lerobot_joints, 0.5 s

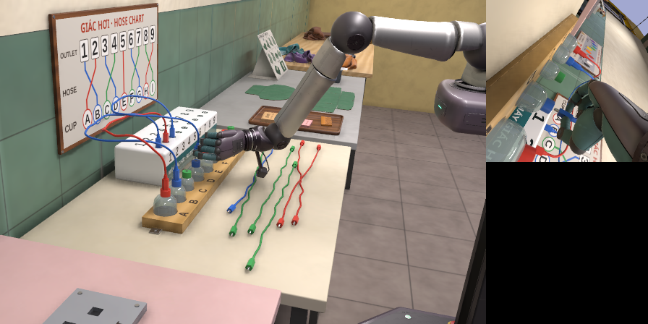R joints -19 88 -21 69 -20 -71 -59, 766 158 110, 100 -1 -8, 1 100 1, 2, tips 19 34 106, 19 57 108, 6 45 62, -10 43 55, -22 42 50. Torso joints 795. Base. Camera 368 1385 566, 19 -92 -35, -97 -23 6
{"j1.pos": -18.7, "j2.pos": 87.6, "j3.pos": -20.8, "j4.pos": 69.3, "j5.pos": -19.7, "j6.pos": -71.1, "j7.pos": -59.5, "grip.pos": 2, "thumb_x.pos": 18.8, "thumb_y.pos": 33.6, "thumb_z.pos": 106.4, "index_x.pos": 18.5, "index_y.pos": 56.6, "index_z.pos": 108.1, "middle_x.pos": 6.4, "middle_y.pos": 45.1, "middle_z.pos": 62.5, "ring_x.pos": -10.1, "ring_y.pos": 43.3, "ring_z.pos": 55.1, "little_x.pos": -22.0, "little_y.pos": 42.2, "little_z.pos": 50.3, "t1.pos": 794.6, "forward.pos": 0.0, "left.pos": 0.0, "turn_left.pos": 0.0}

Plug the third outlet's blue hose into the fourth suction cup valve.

{"j1.pos": -18.3, "j2.pos": 89.5, "j3.pos": -20.5, "j4.pos": 67.3, "j5.pos": -19.1, "j6.pos": -71.7, "j7.pos": -60.2, "grip.pos": 0, "thumb_x.pos": 18.7, "thumb_y.pos": 41.6, "thumb_z.pos": 102.5, "index_x.pos": 20.6, "index_y.pos": 45.3, "index_z.pos": 100.8, "middle_x.pos": 6.5, "middle_y.pos": 45.1, "middle_z.pos": 62.6, "ring_x.pos": -10.2, "ring_y.pos": 43.4, "ring_z.pos": 54.9, "little_x.pos": -21.8, "little_y.pos": 42.1, "little_z.pos": 50.4, "t1.pos": 794.6, "forward.pos": 0.1, "left.pos": 0.0, "turn_left.pos": 0.0}
